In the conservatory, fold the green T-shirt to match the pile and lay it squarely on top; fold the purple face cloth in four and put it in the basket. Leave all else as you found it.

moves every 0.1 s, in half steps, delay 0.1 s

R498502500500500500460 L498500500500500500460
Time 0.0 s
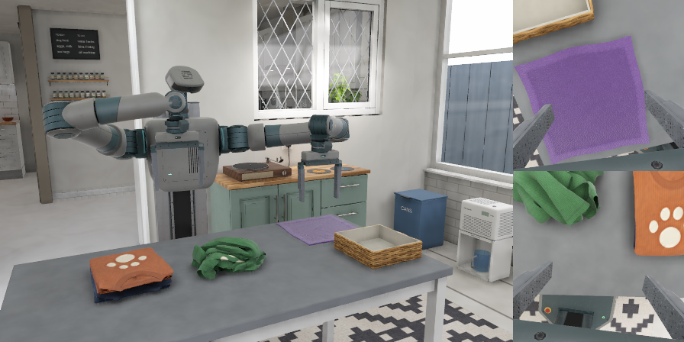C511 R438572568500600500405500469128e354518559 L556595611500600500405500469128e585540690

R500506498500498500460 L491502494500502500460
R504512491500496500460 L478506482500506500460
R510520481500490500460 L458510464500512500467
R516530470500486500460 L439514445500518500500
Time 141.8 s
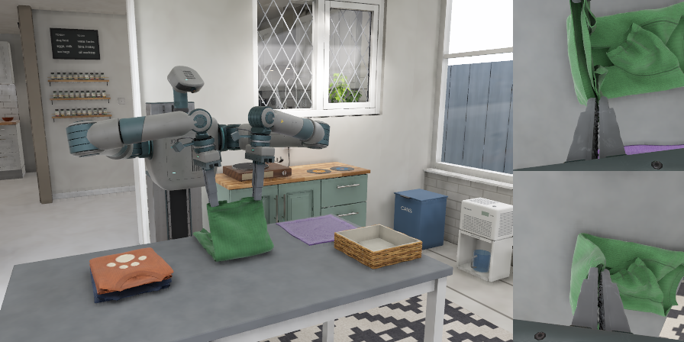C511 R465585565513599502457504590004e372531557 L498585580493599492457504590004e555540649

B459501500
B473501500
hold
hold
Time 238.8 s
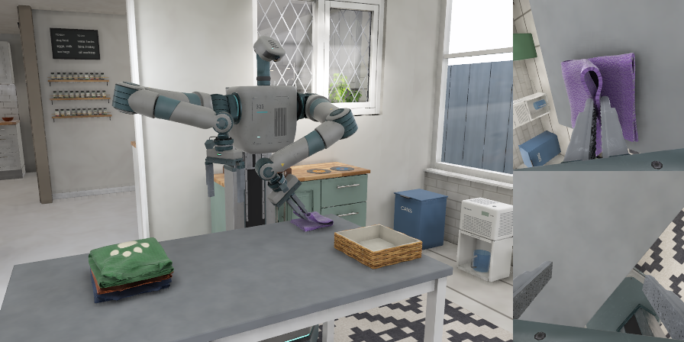C511 R472591601500600500421500561128e390502611 L548619636559576526430564469007e581530640

hold
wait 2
L496506499
L491512498
L489518496
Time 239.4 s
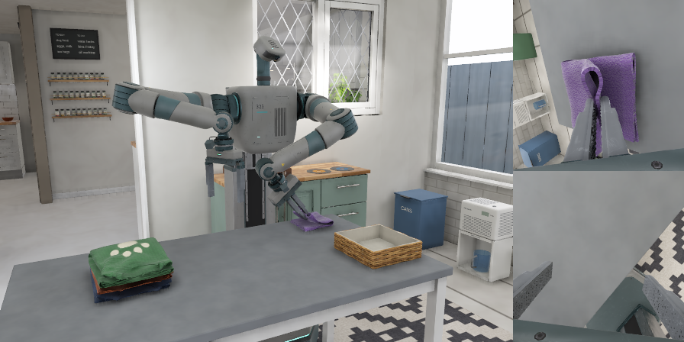C511 R472591601500600500421500561128e390502611 L548619636559576526430564469007e581530640

L489518496500502500500
L493514497
L496508499
L498504500500500500500
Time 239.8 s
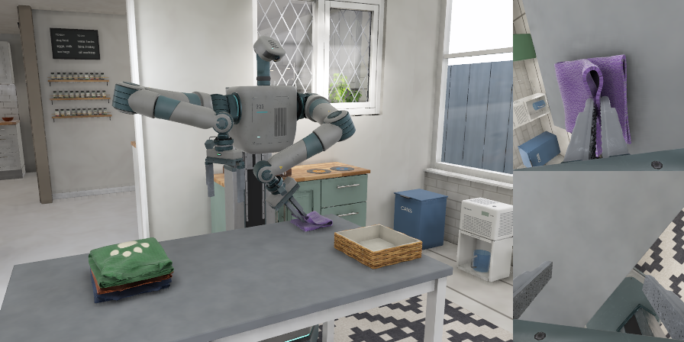C511 R472591601500600500421500561128e390502611 L546622635559576526430564469007e579532640

hold
hold
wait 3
L505498503500500500508
L507494505500500500515
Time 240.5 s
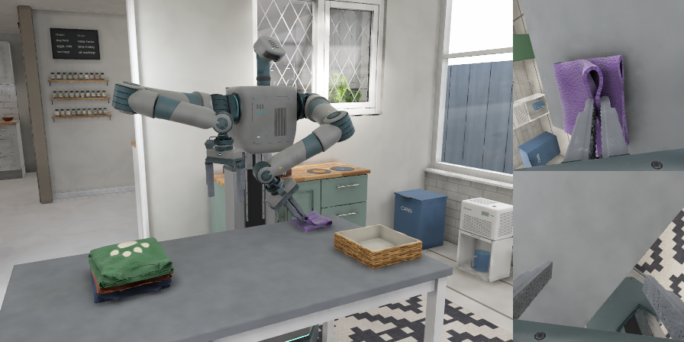C511 R472591601500600500421500561128e390502611 L546622635559577526430564469007e578532640

L509492506
L508492507
L500494502
L493494497
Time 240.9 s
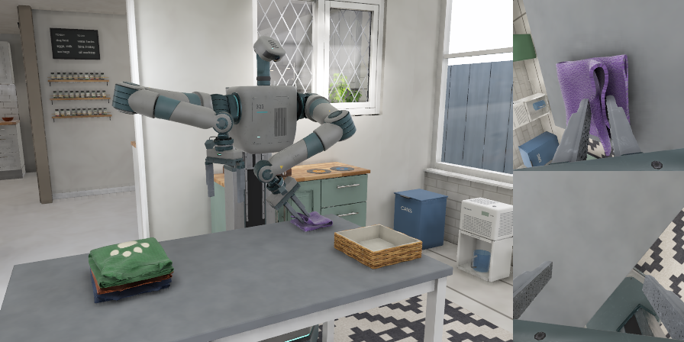C511 R472591601500600500421500561128e390502611 L547621636559576526430564469022e579531640

L484494493
L476492491
L469492490
L467492489
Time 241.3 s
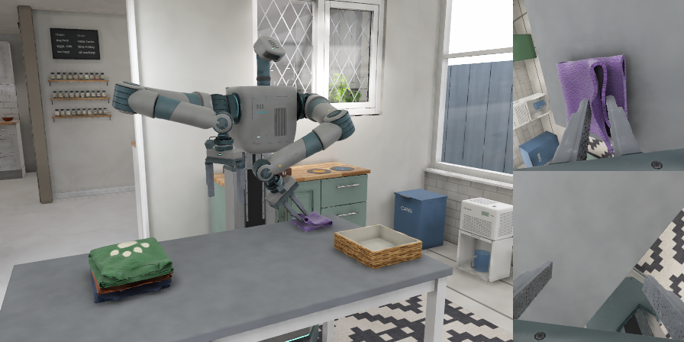C511 R472591601500600500421500561128e390502611 L545620635559576526430564469022e578531640

L467490489
L468488486
L473480489
L480472492
